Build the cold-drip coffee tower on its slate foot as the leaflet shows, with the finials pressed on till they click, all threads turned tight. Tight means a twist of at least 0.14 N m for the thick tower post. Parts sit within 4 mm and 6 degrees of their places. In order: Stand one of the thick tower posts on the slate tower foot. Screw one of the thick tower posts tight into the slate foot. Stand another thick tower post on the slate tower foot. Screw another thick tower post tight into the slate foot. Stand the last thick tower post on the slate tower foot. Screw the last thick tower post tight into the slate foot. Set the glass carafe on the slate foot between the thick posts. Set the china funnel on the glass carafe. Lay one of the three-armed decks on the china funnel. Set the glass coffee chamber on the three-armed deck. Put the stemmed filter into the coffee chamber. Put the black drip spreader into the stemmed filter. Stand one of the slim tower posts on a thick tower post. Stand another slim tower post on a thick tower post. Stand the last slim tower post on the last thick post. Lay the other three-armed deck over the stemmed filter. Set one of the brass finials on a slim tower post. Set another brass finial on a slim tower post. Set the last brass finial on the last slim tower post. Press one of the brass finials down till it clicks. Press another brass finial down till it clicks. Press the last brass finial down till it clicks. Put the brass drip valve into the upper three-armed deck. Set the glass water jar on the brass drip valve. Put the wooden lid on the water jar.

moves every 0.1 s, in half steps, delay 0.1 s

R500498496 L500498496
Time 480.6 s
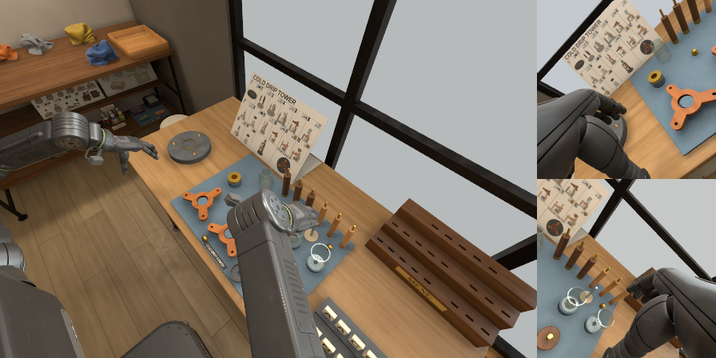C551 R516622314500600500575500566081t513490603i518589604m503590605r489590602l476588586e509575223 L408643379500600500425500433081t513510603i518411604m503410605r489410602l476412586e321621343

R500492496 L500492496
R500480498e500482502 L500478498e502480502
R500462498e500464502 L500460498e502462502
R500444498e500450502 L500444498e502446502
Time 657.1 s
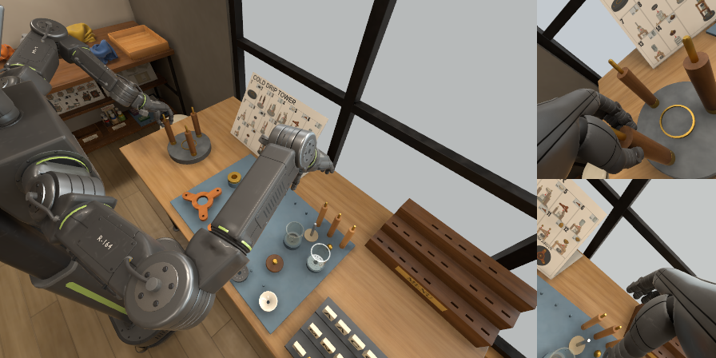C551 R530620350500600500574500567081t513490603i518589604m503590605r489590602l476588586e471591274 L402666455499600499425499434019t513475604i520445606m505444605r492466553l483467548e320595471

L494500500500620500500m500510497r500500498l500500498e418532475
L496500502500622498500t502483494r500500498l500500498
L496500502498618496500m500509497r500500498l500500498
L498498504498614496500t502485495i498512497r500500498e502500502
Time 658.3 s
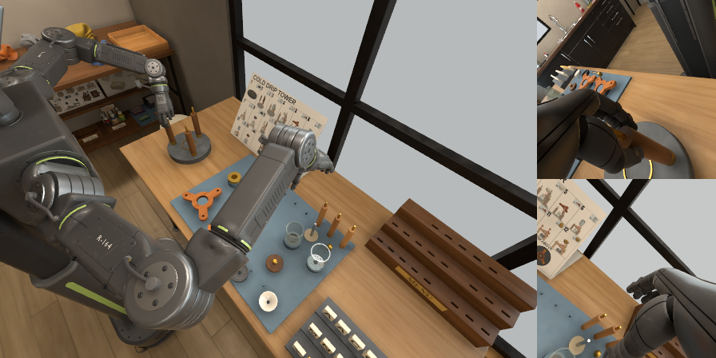C551 R530620350500600500574500567081t513490603i518589604m503590605r489590602l476588586e471591274 L402666456500600500493500600019t513476604i520446606m505444605r492465548l482465543e333599473

L502500496500632500500t500486496i498509497m500506498r499499499e652406480
L500498498500632500500t500487496m500505498e661382456
L500498500502630502500t499487497i499507498m500503499e653386438
L500498500502630502500t498488496e631410432
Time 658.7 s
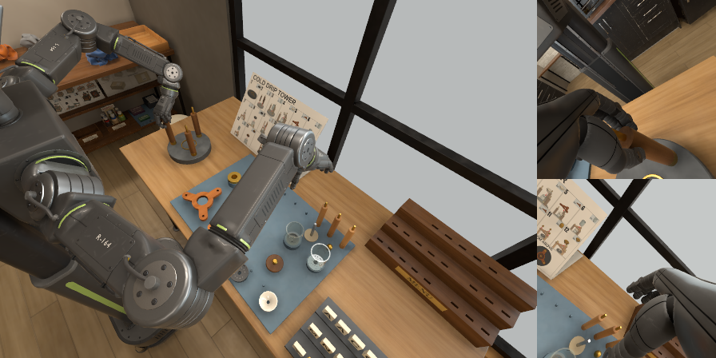C551 R530620351500600500574500567081t513490603i518589604m503590605r489590602l476588586e471591274 L402666456501600499566500575019t514477604i520446606m505445605r491464547l482465543e358581468

L500498498502624502500t498487496e597440441
L500498498500614502500i498509498e565460455
L498498498500586502500
L498498498500550500500
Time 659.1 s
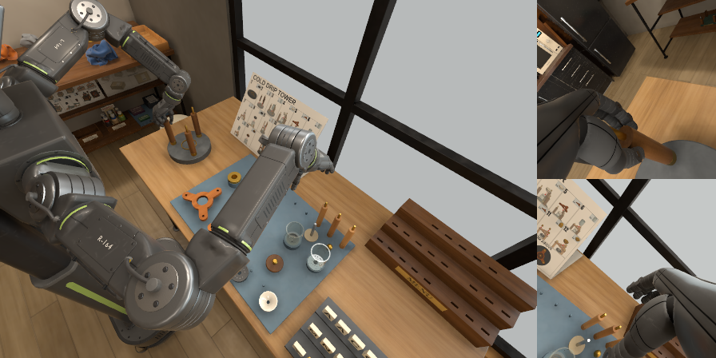C551 R530620350500600500574500567081t513490603i518589604m503590605r489590602l476588586e471591274 L402666456500600499599500517019t514476604i521445606m505444605r491464547l482465543e371573460

hold
Lt499489497
hold
Lt499490497i499508497
Lt499495499i499504499m500502499
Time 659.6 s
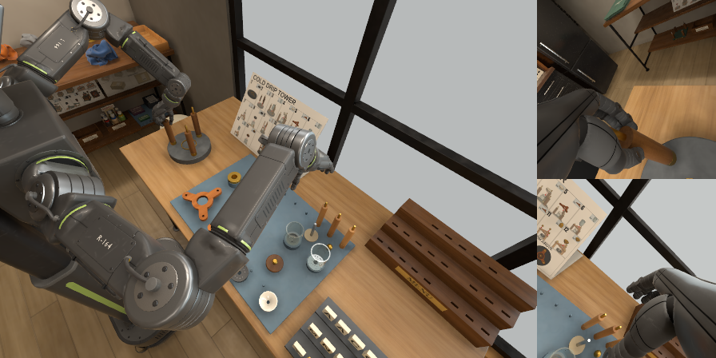C551 R530620350500600500574500567081t513490603i518589604m503590605r489590602l476588586e471591274 L402666456500600499600500508019t514477604i521445606m505444605r491464547l482465543e372572459

L498498498500496500500t500499500i500500501m500501500
L498498498500484500500t500501500i500499500m500499500
L498500498500466500500t500501500i500499500m500498500
L498500498500438500500t500502500i500498499m500497500e488514512
L498500500500406500500t500503500i499497500m500497500e464526527
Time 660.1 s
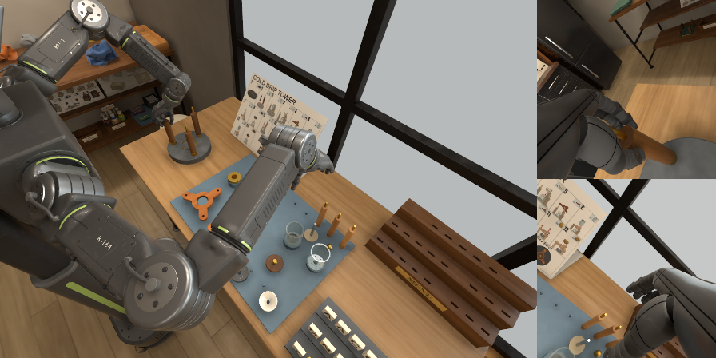C551 R530620350500600500574500567081t513490603i518589604m503590605r489590602l476588586e471591274 L402666455500600499597500526024t514479604i521443606m505442605r491464547l482465543e370574460

L498500502500382500500t500505500i499493499m500496500r500500502l500501503e431550547
L496500502500368500500t499503500i499495499r500501503e399564557
L494500502500364500500t499502500i500497499r500502506l501502505e379572556
L492498502498362500500i500501500l500501503e367570544
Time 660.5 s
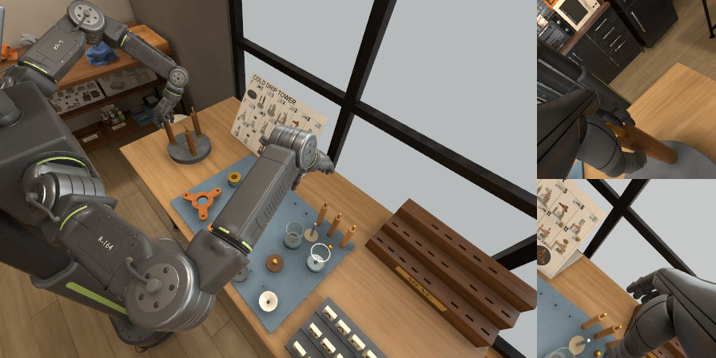C551 R530620350500600500574500567081t513490603i518589604m503590605r489590602l476588586e471591274 L402666456500600500562500579032t513482604i520437605m505439605r491465549l481466545e355582469

L494498500498362500500i500501500r500500503l500500502e356568530
L494498500498362500500r500500502l500500501e354568516
L496498500500362500500l500500501
L496498502500362498500r500500502e370536490
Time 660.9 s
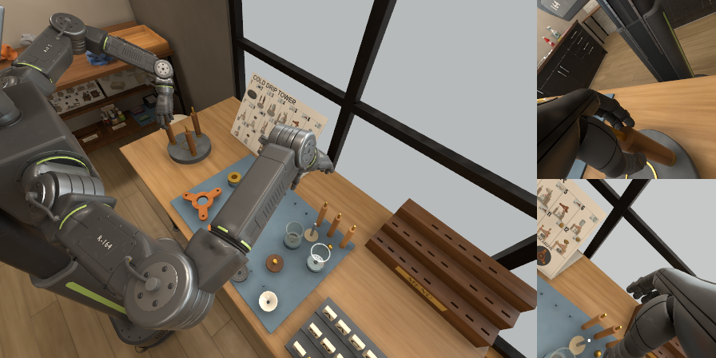C551 R530620350500600500574500567081t513490603i518589604m503590605r489590602l476588586e471591274 L402666456499600500484500599032t513483604i520438605m505438605r491466554l481466548e331593472

L496498500500364498500l501500501
L496498498500366498500e398520477
L498496496500370498500e416518477
L500496494500378496500l500500501e434528481
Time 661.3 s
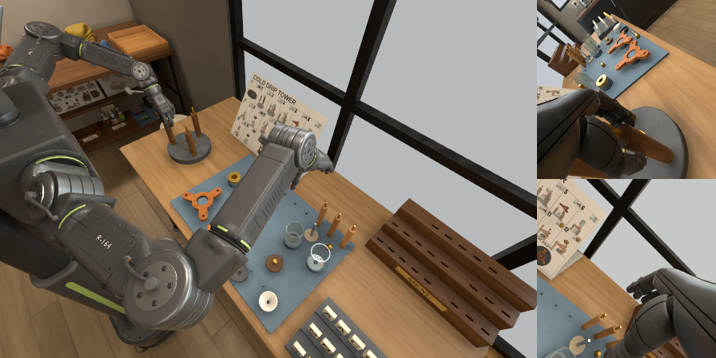C551 R530620350500600500574500567081t513490603i518589604m503590605r489590602l476588586e471591274 L401666456497600500412497547032t513483604i520438605m505438605r491466555l482467549e313597469

L500496494500382496500
L500496494502382496500l500501501
L502496496502378496500
L504494498504372496500
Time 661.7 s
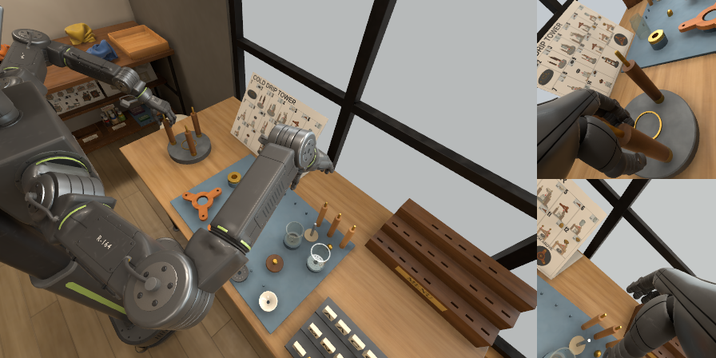C551 R530620350500600500574500567081t513490603i518589604m503590605r489590602l476588586e471591275 L401666455497600499403497477032t513483604i520438605m505438605r491466555l482467550e309600468

L504494500504368496500
L504494498504378496500e602508527
Re500498500 L506496494502396498500e628452524
L502496498504422500500e626410514
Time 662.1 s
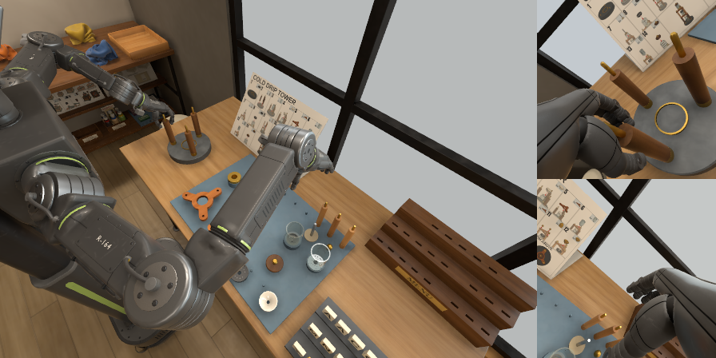C551 R530620350500600500574500567081t513490603i518589604m503590605r489590602l476588586e471591275 L401666455500600498437498422032t513483604i520438605m505438605r491466555l482467550e324601472

R498498498 L498496504506454500500
Le546452497
hold
hold
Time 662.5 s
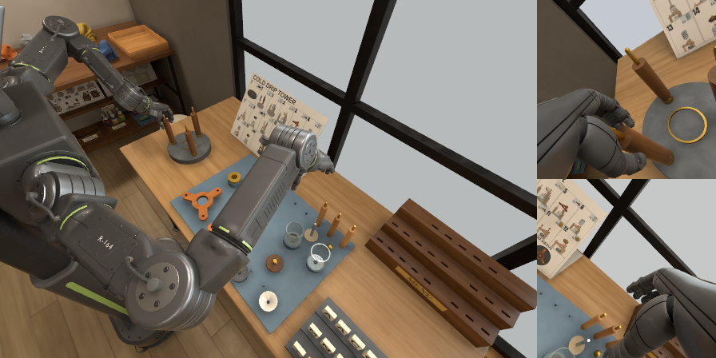C551 R530620350500600500574500567081t513490603i518589604m503590605r489590602l476588586e471591274 L402666455501600500460500408032t513483604i520438605m505438605r491466555l482467550e334590472

L498498500500500502500
L498498500
hold
hold
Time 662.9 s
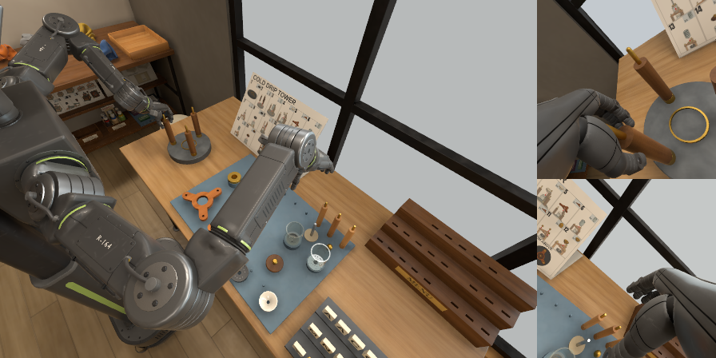C551 R530620350500600500574500567081t513490603i518589604m503590605r489590602l476588586e471591274 L402666455500600500461499408032t513483604i520438605m505438605r491466555l482467550e335590472

Lt500495500i500505500m500505500
L498500500500502500500
L498500500500506500500i500505500m500505500
L498500500500512500500t500496500i500505500m500505500
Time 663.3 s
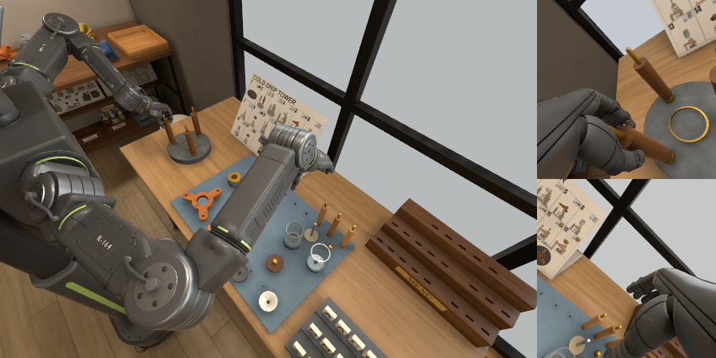C551 R530620350500600500574500567081t513490603i518589604m503590605r489590602l476588586e471591274 L402666455499600500459499409023t513478604i520443605m505442605r491466555l482467550e335590472

L498498500500528498500t500498499i500501499m500501499
L496500498500550498500t501490497i499504498m500504498r500500498l500499498
L496500498498580498500t501483495i499507498m500507497l501500498e402532489
L496500498498604500500t501481494i499509498m500509497r500500497l501500498e378554482
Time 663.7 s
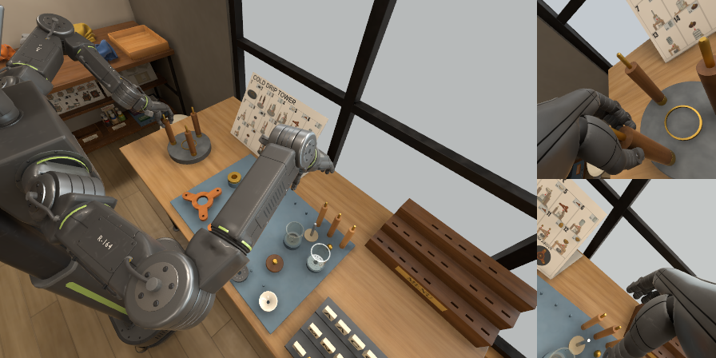C551 R530620350500600500574500567081t513490603i518589604m503590605r489590602l476588586e471591274 L402666455499600499437499423019t513476604i520444605m505444605r491466554l482467549e326591472

L496498500500620500500m500510497l501500498e380554476
L494500502500626498500i499510497r500500498
L496500502500622496500r500500498l501500498e448514481
L498500502498616496500m500511496r500500498l500500498
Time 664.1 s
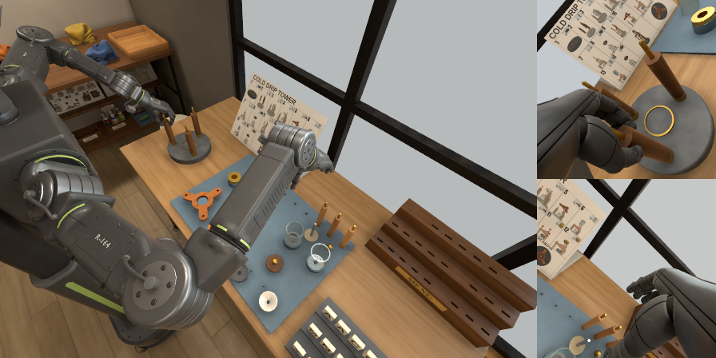C551 R530620350500600500574500567081t513490603i518589604m503590605r489590602l476588586e471590274 L401666455498600500400498493018t513475604i520444605m505443605r492466551l483467546e310598468

L498498502498612496500e504506502
L500498502498614496500r500500498l500500498
L500498502498618496500
L500498500498622498500
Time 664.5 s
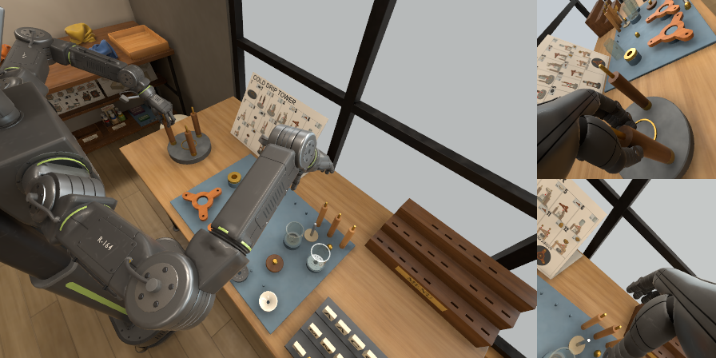C551 R530620350500600500574500567081t513490603i518589604m503590605r489590602l476588586e471591275 L401666456499600501414498551018t514475604i520444605m505444605r492466549l482467544e313599469

L500498500496626498500t500483494r500499498l500499499
L500498498496628500500e600500521
L500498498496630500500
Re500496500 L502498498498630500500e620480510
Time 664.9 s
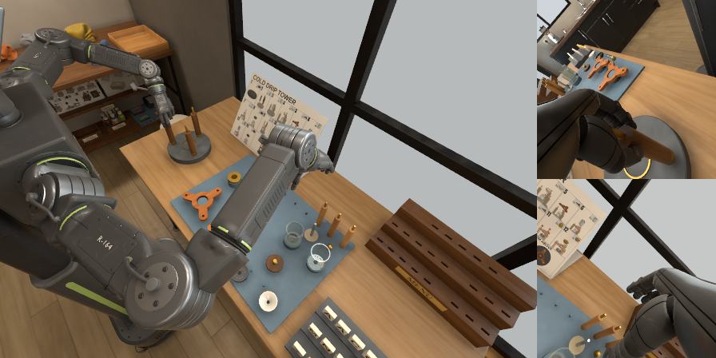C551 R530620350500600500574500567081t513490603i518589604m503590605r489590602l476588586e471591275 L402666456500600500482500598018t514475604i520444605m505444605r492465548l482466543e328600472

L502500496498630500500e632458500
L502500494500628500500e648410482
L500498496500622502500e650390464
L500498500502610502500i498508498m500507497r500499499l500499499e637394450
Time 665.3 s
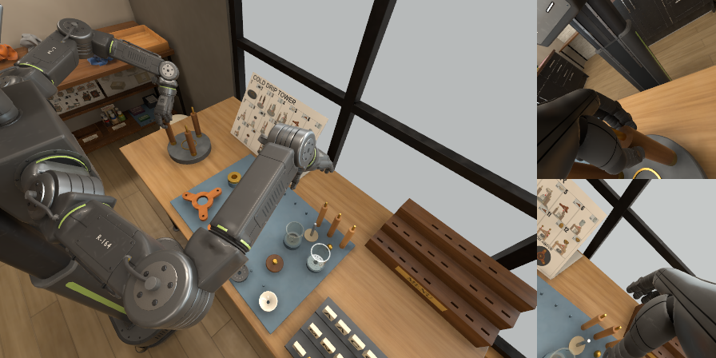C551 R530620351500600500574500567081t513490603i518589604m503590605r489590602l476588586e471591274 L402666456501600499547500588018t515476604i520446604m505446604r492465548l482466543e351588471

L498496500502584502500e601426455
L498498500500548502500
L498498498500520502500t498482494m500508497r500499500
hold
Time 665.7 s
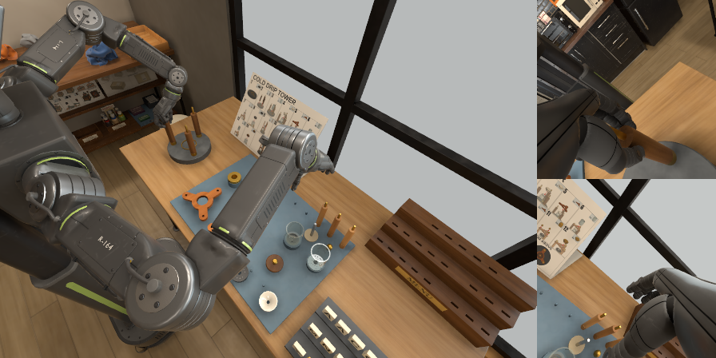C551 R530620350500600500574500567081t513490603i518589604m503590605r489590602l476588586e471591274 L402666456500600499576500565018t515476604i520445605m505445605r492464547l482465542e363579465

L498498498
hold
L498498498500498500500t499491498i500505499m500504499
L498498498500494500500t501500500i500501500m500501500
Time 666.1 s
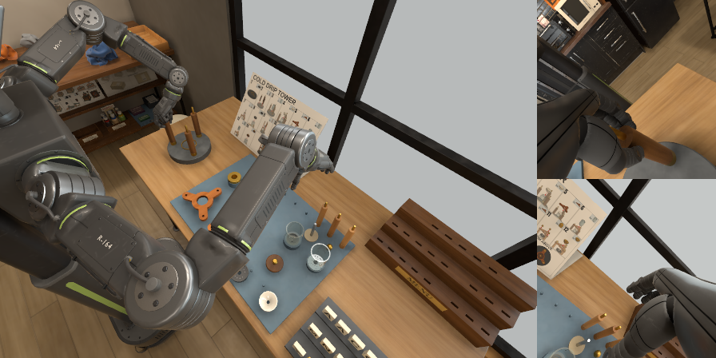C551 R530620350500600500574500567081t513490603i518589604m503590605r489590602l476588586e471591274 L402666456500600500576500565019t514476604i520445605m505444605r492464547l482465542e363578465

L498498498500484500500t500501500i500499500m500499500
L498500498500468500500t500501500i499498500m500498500e476520514
L498500500500440500500t499501500i499498500m500498500e448532525
L496500500500408500500t500502500i500498500m500498500e414544533
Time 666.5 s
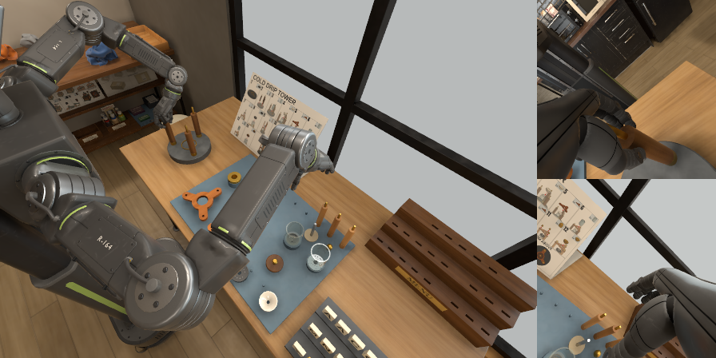C551 R530620350500600500574500567081t513490603i518589604m503590605r489590602l476588586e471591274 L402666456500600500563500578024t515478604i520442605m505443605r492464547l482465542e359581467

L494500500500382500500i500498500e382558536
L494500500500370500500i500499500e360570530
L494498502500364500500t500501500m500499500r500501501l500500501e356572518
L494498502500364498500e358556502
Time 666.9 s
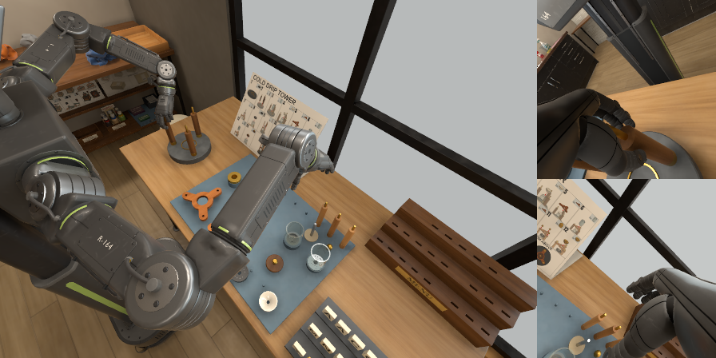C551 R530620350500600500574500567081t513490603i518589604m503590605r489590602l476588586e471591274 L402666456499600501495499600027t514480604i519440605m505441605r492464547l482465543e337591473

L496498502500364498500r500500501l500501502
L496498498498364498500t499501500r500500503l501502502
L498498498498366498500r500501503l501502503e398516477
L498498496500372498500t498501500m500499500r500501502l501502503e418520479
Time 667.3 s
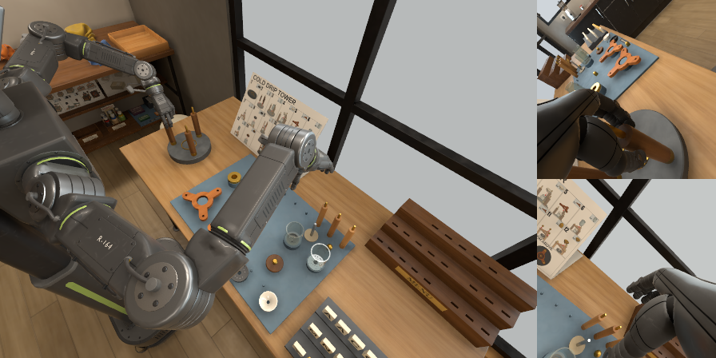C551 R530620350500600500574500567081t513490603i518589604m503590605r489590602l476588586e471591275 L401667456498600500417498556028t514481604i519440605m505440605r492465551l482467546e317596470

L498498494500380496500r500500502e436528481
L498496494500384496500r500500502
L500498494500382496500l500500501
L502496496502376498500r500500502
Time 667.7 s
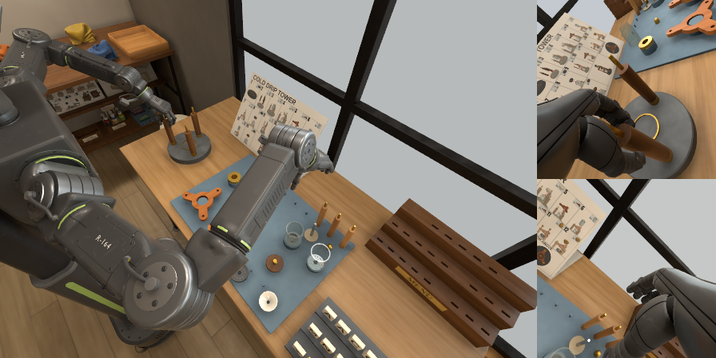C551 R530620350500600500574500567081t513490603i518589604m503590605r489590602l476588586e471591274 L401667455497600499401497489029t513481604i520440605m505439605r492465553l482468548e308600467

L504496498504370498500m500501500
L504494500504366496500r500500501l500499501
Re500498502 L504496498504366496500r500501501e616492530
L504498496502384498500e648430524
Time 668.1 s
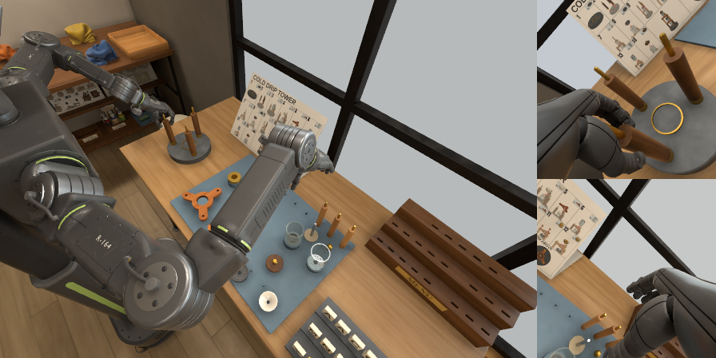C551 R530620350500600500574500567081t513490603i518589604m503590605r489590602l476588586e471591275 L401666455499600498431498428029t512481604i519440605m505440605r492466554l482467548e319602471

L502498498504404500500l500500501e662382508
L498496502506418502500e656364488
L494494504506416504500e646378470
L494494504504400504500e649396450
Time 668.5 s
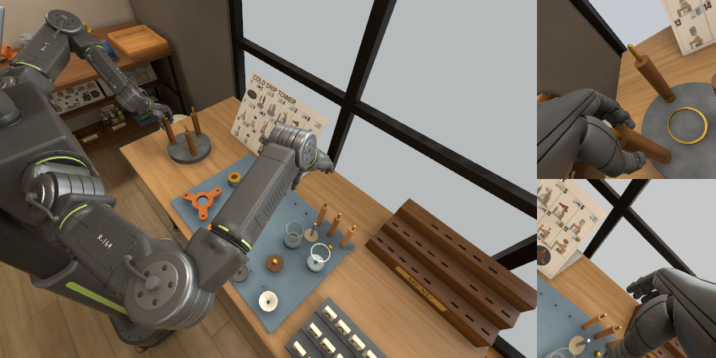C551 R530620350500600500574500567081t513490603i518589604m503590605r489590602l476588586e471590274 L402667455501600498479499402029t512481604i519440605m505439606r492466555l482467549e345583471

L496496504502386504500e641416440
L498496502502384504500e625430434
L500496500502402502500e597446439
L500496500502438502500r500500501
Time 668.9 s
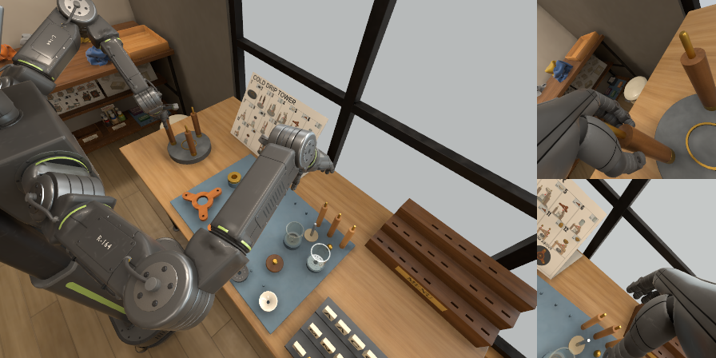C551 R530620350500600500574500567081t513490603i518589604m503590605r489590602l476588586e471590274 L402666455501600499548499412029t512481604i519440605m505440605r492466555l482467549e366570461

L498496500502470502500e530482478
hold
hold
hold
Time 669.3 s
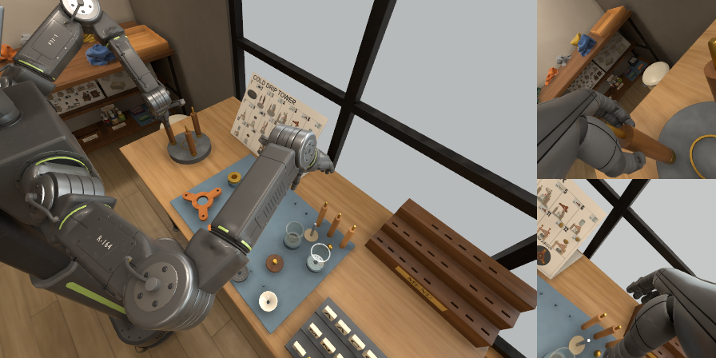C551 R530620350500600500574500567081t513490603i518589604m503590605r489590602l476588586e471590274 L402666455500600500555500416028t512481604i519440605m505440605r492466555l482467549e369568458

L498500500500502500500t500497500i500504500m500504500l500500501
L498500500500504500500t500496500i500505500m500505500
L496500500500506500500t500496500i500505500m500505500
L496498500500512500500t500496500i500500499m500500499
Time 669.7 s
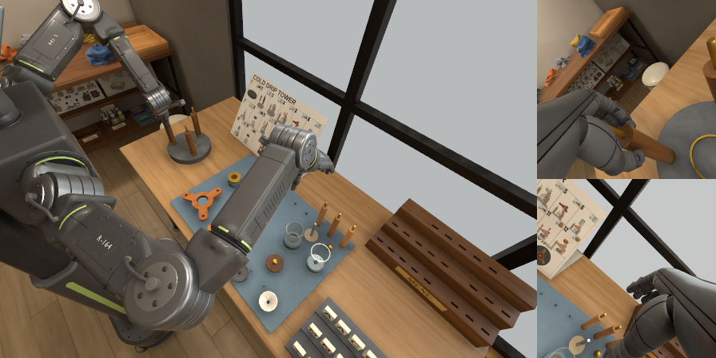C551 R530620350500600500574500567081t513490603i518589604m503590605r489590602l476588586e471590274 L402666455500600500553500415022t513478604i520443606m505443606r492466555l482467550e369567458

L498498500500530498500t500498500i500503499m500502499
L498500500500550498500t501491498i499506499m500505498r500500498l501500498
L496500500500582500500t501484495i499511498m500510497e452506525
L496500500500608500500t502482493i499511497m500511496r500500497e413526547
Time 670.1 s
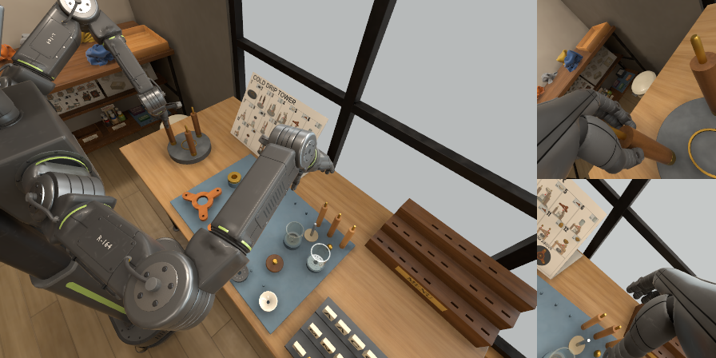C551 R530620350500600500574500567081t513490603i518589604m503590605r489590602l476588586e471590274 L402666456500600500528500404019t513476604i520444606m505444605r492466554l482467549e366567459

L496500498500626500500t501481493i499512496m500511496l501500498e375548562
L496500498498632498500r500500498e341564560
L496500498498634498500i498511497r500500498l500500498e319576547
L496500498500634498500i498510497r500500498l500500498e312584527
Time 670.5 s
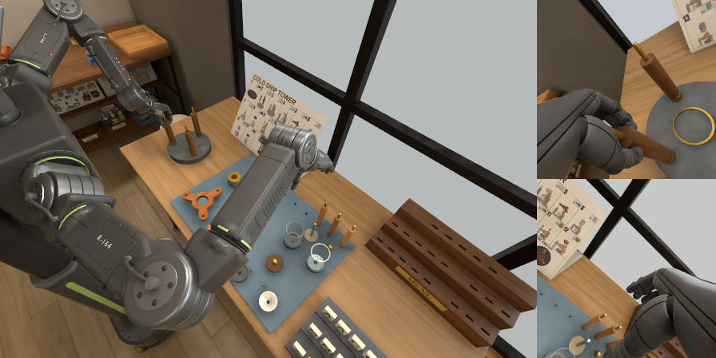C551 R530620351500600500574500567081t513490603i518589604m503590605r489590602l476588586e471590274 L402666456499600499453498412018t512476604i520445605m505445605r492466552l483467547e341576469

L496500498500634496500
L494500498500632498500t502482494m500510497r499500498l500500498
L496500500498622496500t502483495r499500498
L496500500498608496500l500499498
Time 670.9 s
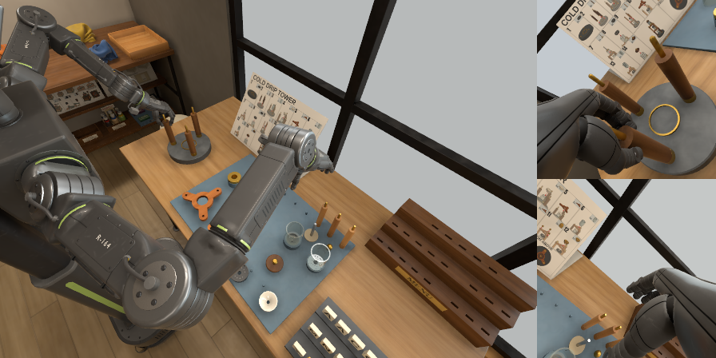C551 R530620350500600500574500567081t513490603i518589604m503590605r489590602l476588586e471590274 L402666456498600500404498471019t512476604i520445605m506444605r492467549l482467545e316586469

L496500500498596496500t502484495i499510497r500499498
L498500502500590496500t503485495m499510496e496520502
L498500502500588498500t503486496i499509498m499509497l500499499e502536506
L498500500498592498500r500499499e510550510
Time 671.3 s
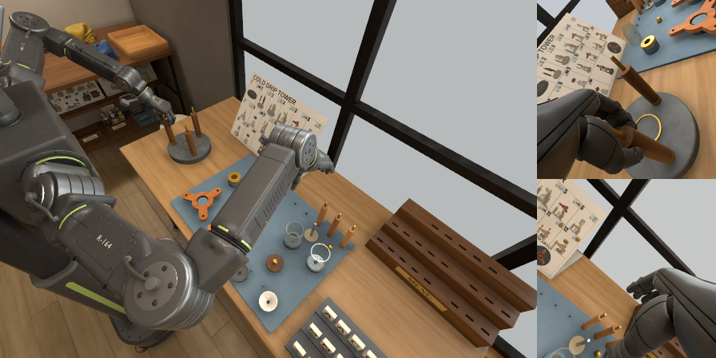C551 R530620350500600500574500567081t513490603i518589604m503590605r489590602l476588586e471590274 L402666456499600501404499527019t513476604i521445605m505445605r492466548l482466543e313590468

L498500500496606500500e532550516
L498500500496620500500r500499500l500499500
L498500500496630498500t500487496m500508497r500499500
L500500498496634498500t500488496i498509497e604510519
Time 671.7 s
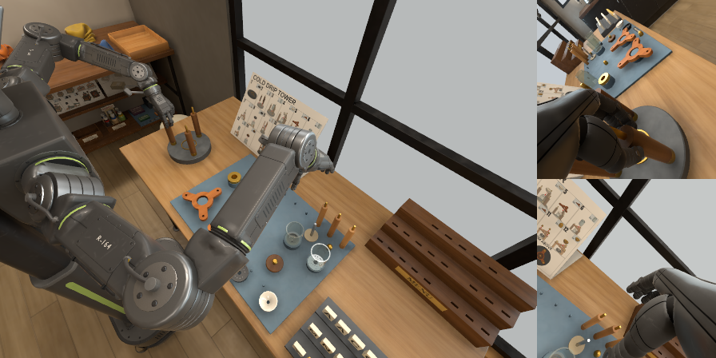C551 R530620350500600500574500567081t513490603i518589604m503590605r489590602l476588586e471590274 L402666456500600501451499587019t514476604i521444606m505445605r492465547l482465543e321597471

L500500498496636500500m500507498e616496512
L500500498498636500500i498508498e626490506
L500500496498634500500t500486496e636458494
L500500496498632502500t501484495i499509497m501508497e650414474
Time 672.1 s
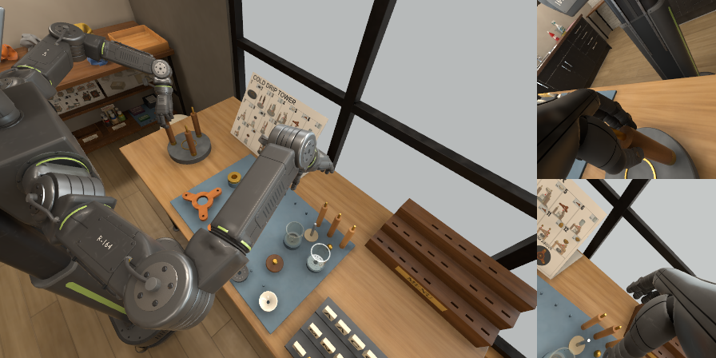C551 R530619350500600500574500567081t513490603i518589604m503590605r489590602l476588586e471590274 L402666456501600500520500598019t514477604i520445605m504445605r492464547l482465543e341595473

L500500498500620502500e647394456
L500498500502600502500t500484495i499508498m500506498e623410450
L498498500502564502500t499483495
hold
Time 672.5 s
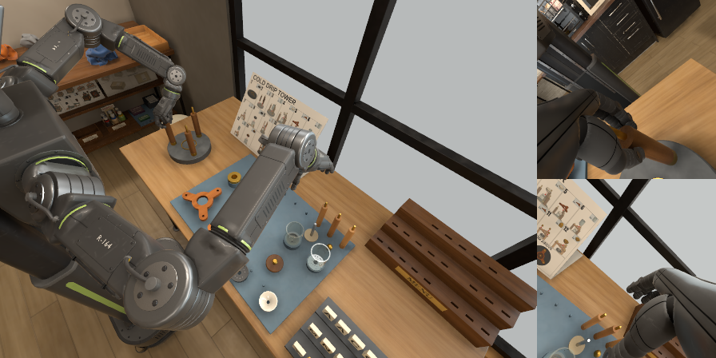C551 R530620350500600500574500567081t513490603i518589604m503590605r489590602l476588586e471590274 L402666456500600500573500568019t514477604i521445605m505446605r492464547l482465543e361580466

hold
hold
Lt499485496
Lt500486496i499507498m500506498
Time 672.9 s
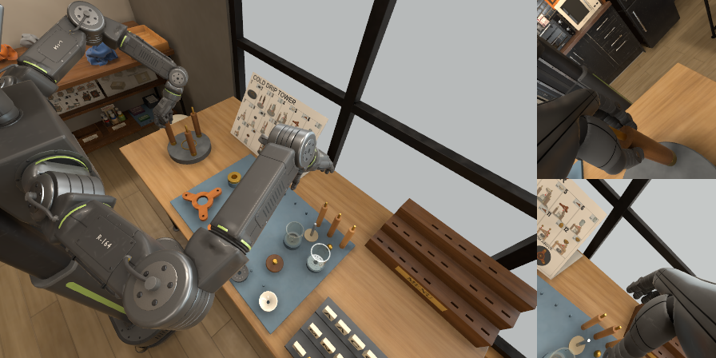C551 R530620350500600500574500567081t513490603i518589604m503590605r489590602l476588586e471590274 L402666456500600500576500565019t513477604i520445606m505446605r492464547l482465543e363579466

Lt499487496m500505498
Lt500494498i499503499m500503499
L498500500500496500500t500500499i499500500m500500501
L498500500500482500500t500501500i500499500m500499500
L498500500500466500500t500501500i500498500m500498500e476516512
L498500500500436500500t500502500i500498500m500498499e450528523
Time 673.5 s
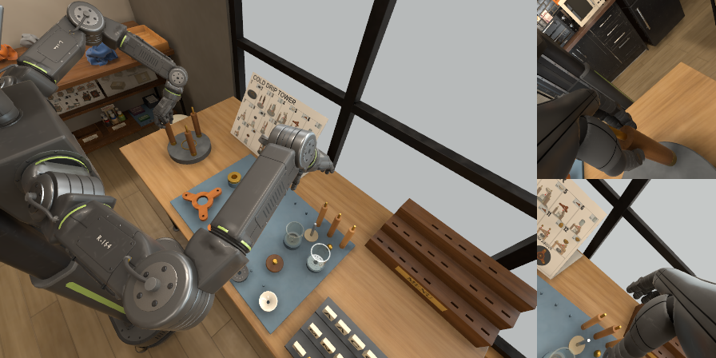C551 R530620350500600500574500567081t513490603i518589604m503590605r489590602l476588586e471590274 L402666456500600500570500572023t513479604i520443606m505444606r492464547l482465543e361580466

L496500500500404500500t500503500i500497500m500497500e412546533
L496500500500380500500i500497500m500497500e380562536
L494498500500370498500r500500501l500500501e360576530
L494498502500366498500r500500503l500502502e358570516
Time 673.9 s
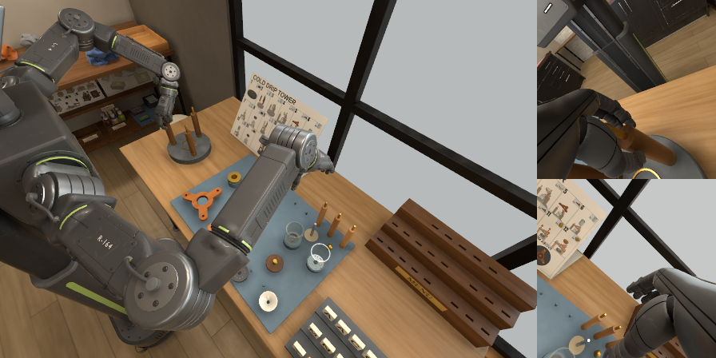C551 R530620350500600500574500567081t513490603i518589604m503590605r489590602l476588586e471590274 L402667456499600501513500599028t513481604i520440606m505441605r492464547l482465543e343589472

L494498502500364498500r500501503l501502505
L496498500498364498500r500502505l500501503e376532490
Re502504502 L496498498498364498500r500500503
L496498498500368498500r500500503l500500501e400520477
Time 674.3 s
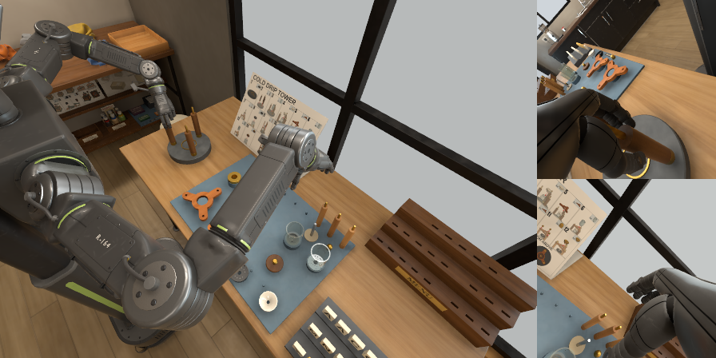C551 R530619350500600500574500567081t513490603i518589604m503590605r489590602l476588586e471590274 L401667456498600501429498571029t513482604i520439606m505440605r492466552l482466547e321595471

L498498498500374498500r500500503l501501503
L498496494500380496500r500500502l500500501e436524481
L500496494500382496500r500500501l500500501
L500496494500382496500r500500501l500500501
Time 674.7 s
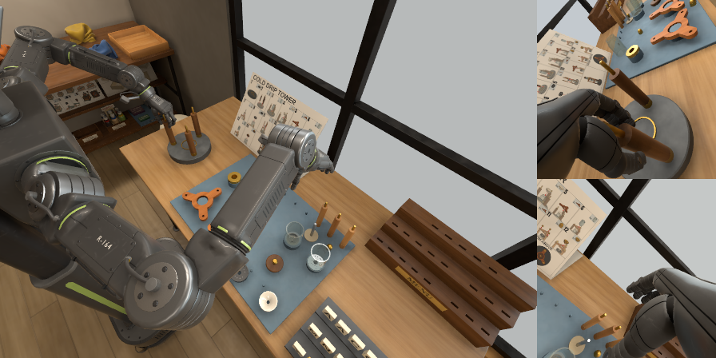C551 R530620350500600500574500567081t513490603i518589604m503590605r489590602l476588586e471591275 L401667456497600500401498514029t513482604i520439606m505440606r492466555l482467549e309599468

L502496498502376496500m501500500
L502496498504370496500
L504496500504366496500
Re500500500 L506496496502368498500e616494530
